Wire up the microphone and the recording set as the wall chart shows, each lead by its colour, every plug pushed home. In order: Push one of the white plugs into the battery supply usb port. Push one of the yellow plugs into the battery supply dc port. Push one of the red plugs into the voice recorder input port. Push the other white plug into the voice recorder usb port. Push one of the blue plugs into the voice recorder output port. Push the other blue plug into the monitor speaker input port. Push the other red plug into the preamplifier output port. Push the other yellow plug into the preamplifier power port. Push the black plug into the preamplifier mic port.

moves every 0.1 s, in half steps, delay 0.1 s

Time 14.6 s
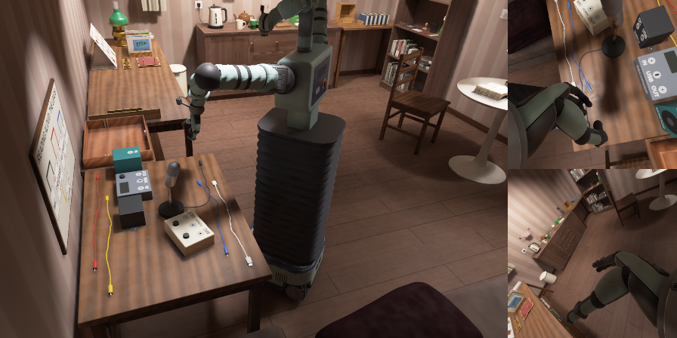C534 R506619771432528568572543554081t513490603i518589604m503590605e579566746 L431696607439575527450438560018t513482590i514439592m505464562e463610554

L504542435462494504500
L504542435462496504500
L504544435462496504500
L503544436464494504500
L502544434464494504500
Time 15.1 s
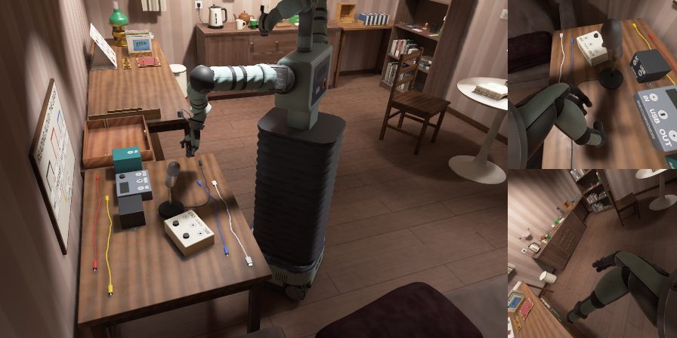C534 R506619771432528568572543554081t513490603i518589604m503590605e579565746 L431708589437577501449457575018t513482590i514439592m505464562e458614559

L504544435463496502500
L503544436465496503500
L503542436467496504500
L504540439471496504500
L504538444477496502500
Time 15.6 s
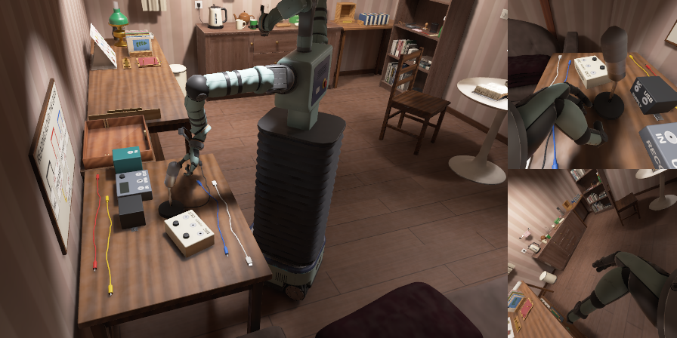C534 R506619771432528568572543554081t513490603i518589604m503590605e579565746 L431720570435571473446482582019t513482590i514439592m505464562e453625567

L503536445481498502500
L504534448483498503500
L504530453483498503500
L503520463488498501500
L503512477493500501500
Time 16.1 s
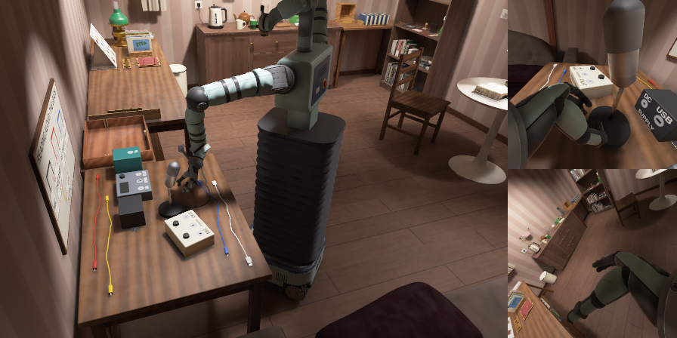C534 R506619771432528568572543554081t513490603i518589604m503590605e579565746 L431731555434563458444497583019t513482590i514439592m505464562e453637571

L503504490496500500500
hold
hold
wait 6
L500498500
hold
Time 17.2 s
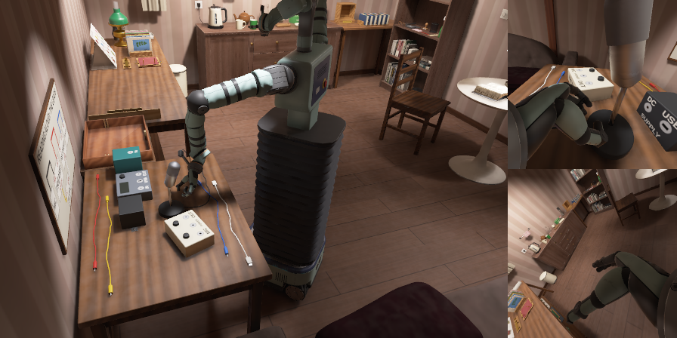C534 R506619771432528568572543554081t513490603i518589604m503590605e579565746 L431733552435561456444500583019t513482590i514439592m505464562e453639571

hold
hold
L496504496
L489514490
L482524482
